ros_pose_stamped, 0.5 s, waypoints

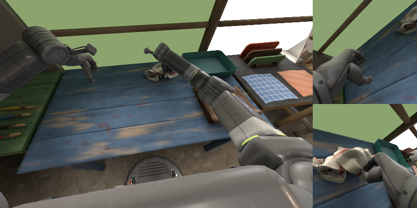R 681 -158 852, 1 -1 -100, 80 -60 1, 0, tips 15 44 122, 17 59 125, 4 57 124, -12 53 121, -28 55 109. L 543 231 982, 0 0 -100, -100 1 0, 57, tips 15 -11 124, 21 -83 125, 4 -83 125, -13 -83 122, -28 -85 109. Base. Head -8 52. Camera 102 -9 1335, 55 -9 -83, -14 -99 1
right_pose: {position: {x: 0.6812, y: -0.1581, z: 0.8518}, orientation: {x: 0.893, y: 0.450, z: 0.003, w: 0.005}}
right_gripper: {position: 0.0000}
right_thumb: {thumb_x: 0.0146, thumb_y: 0.0442, thumb_z: 0.1216}
right_index: {index_x: 0.0170, index_y: 0.0589, index_z: 0.1251}
right_middle: {middle_x: 0.0043, middle_y: 0.0566, middle_z: 0.1241}
right_ring: {ring_x: -0.0124, ring_y: 0.0527, ring_z: 0.1215}
right_little: {little_x: -0.0279, little_y: 0.0547, little_z: 0.1092}
left_pose: {position: {x: 0.5425, y: 0.2315, z: 0.9821}, orientation: {x: -0.705, y: 0.709, z: -0.001, w: 0.001}}
left_gripper: {position: 0.0572}
left_thumb: {thumb_x: 0.0146, thumb_y: -0.0106, thumb_z: 0.1244}
left_index: {index_x: 0.0209, index_y: -0.0828, index_z: 0.1253}
left_middle: {middle_x: 0.0038, middle_y: -0.0827, middle_z: 0.1255}
left_ring: {ring_x: -0.0125, ring_y: -0.0834, ring_z: 0.1217}
left_little: {little_x: -0.0279, little_y: -0.0854, little_z: 0.1093}
base: {forward: 0.0000, left: 0.0000, turn_left: 0.000}
head: {pan: -0.139, tilt: 0.908}

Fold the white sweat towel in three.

right_pose: {position: {x: 0.6512, y: -0.1461, z: 0.9031}, orientation: {x: 0.844, y: 0.537, z: -0.001, w: -0.001}}
right_thumb: {thumb_x: 0.0203, thumb_y: 0.0761, thumb_z: 0.1026}
right_index: {index_x: 0.0200, index_y: 0.0358, index_z: 0.1150}
right_middle: {middle_x: 0.0049, middle_y: 0.0475, middle_z: 0.1199}
right_ring: {ring_x: -0.0125, ring_y: 0.0526, ring_z: 0.1215}
right_little: {little_x: -0.0279, little_y: 0.0546, little_z: 0.1092}
left_pose: {position: {x: 0.5424, y: 0.2312, z: 0.9820}, orientation: {x: -0.705, y: 0.709, z: 0.000, w: 0.001}}
left_gripper: {position: 0.0571}
left_thumb: {thumb_x: 0.0147, thumb_y: -0.0104, thumb_z: 0.1243}
left_middle: {middle_x: 0.0038, middle_y: -0.0829, middle_z: 0.1255}
left_ring: {ring_x: -0.0125, ring_y: -0.0833, ring_z: 0.1217}
base: {forward: 0.0000, left: 0.0001, turn_left: 0.000}
head: {pan: -0.141, tilt: 0.908}
